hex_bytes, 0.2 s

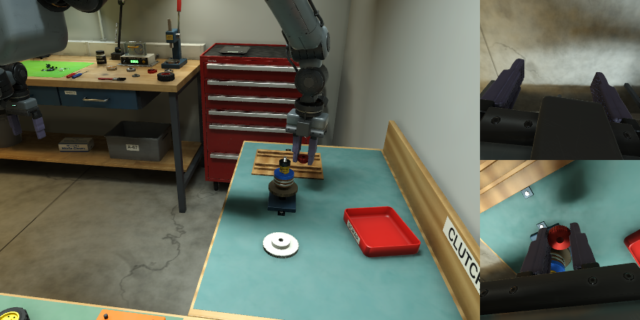R 168 421 833, -1 100 0, 92 1 -39, 29. L -734 489 1151, 0 100 0, 95 0 -30, 94. Base. Camera 522, 0 46 89, 100 0 0

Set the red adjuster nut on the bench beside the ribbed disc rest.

89B8439DE800800800FE4800800800800800800000800800800
